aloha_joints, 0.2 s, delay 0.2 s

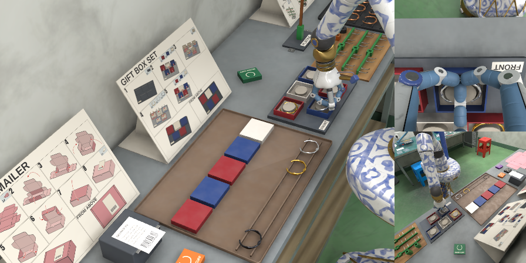R joints 35 44 1 108 -11 37 -84, 383 -255 33, -17 -1 -98, 51 86 -10, 4, tips 0 -10 132, 9 4 132, -9 5 132. Torso joints 531. Base. Camera -44 1222 1172, 42 -65 -63, -86 -50 -6
[0.611, 0.768, 0.009, 1.880, -0.189, 0.642, -1.474, 0.03, 0.000, -0.010, 0.132, 0.009, 0.004, 0.132, -0.009, 0.005, 0.132, 0.531, 0.000, 0.000, 0.000]

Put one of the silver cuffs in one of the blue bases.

[0.610, 0.768, 0.009, 1.879, -0.189, 0.642, -1.474, 0.09, 0.000, -0.014, 0.132, 0.013, 0.006, 0.132, -0.013, 0.007, 0.132, 0.531, 0.000, 0.000, 0.000]
